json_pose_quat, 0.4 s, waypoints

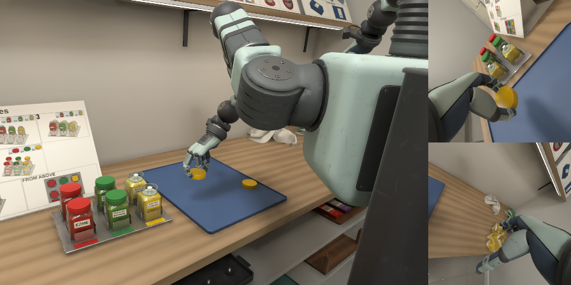R 462 -105 396, 0 0 -100, 100 0 0, 81, tips 13 -10 103, 18 89 104, 3 90 105, -11 90 102. L 393 321 103, -1 0 -100, 60 -80 0, 45, tips 13 -10 104, 20 -67 105, 5 -67 105, -8 -36 47. Base. Camera -428 333 485, 94 -6 -33, -4 -100 7
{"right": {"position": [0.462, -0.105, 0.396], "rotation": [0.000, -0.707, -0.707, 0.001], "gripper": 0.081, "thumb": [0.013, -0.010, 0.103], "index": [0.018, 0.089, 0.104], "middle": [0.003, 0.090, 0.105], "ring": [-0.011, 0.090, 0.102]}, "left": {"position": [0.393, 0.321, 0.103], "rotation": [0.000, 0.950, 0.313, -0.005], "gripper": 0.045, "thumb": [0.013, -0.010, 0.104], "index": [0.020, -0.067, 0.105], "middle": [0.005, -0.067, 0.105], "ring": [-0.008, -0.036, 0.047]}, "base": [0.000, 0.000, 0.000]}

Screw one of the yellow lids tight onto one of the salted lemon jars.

{"right": {"position": [0.462, -0.104, 0.396]}, "left": {"position": [0.353, 0.365, 0.125], "rotation": [-0.001, 0.809, 0.588, -0.008], "gripper": 0.030, "thumb": [0.014, -0.027, 0.102], "index": [0.019, -0.058, 0.104], "middle": [0.005, -0.058, 0.103]}}
